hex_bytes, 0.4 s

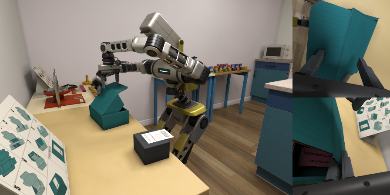R -293 287 1017, 12 49 -87, -58 -68 -46, 5. L -211 218 964, 1 100 -1, -82 0 -58, 73. Base. Camera 432, 0 29 96, 100 2 0

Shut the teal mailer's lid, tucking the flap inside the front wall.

801800806800800800FFF7EF8969FD6148097F5547800800800
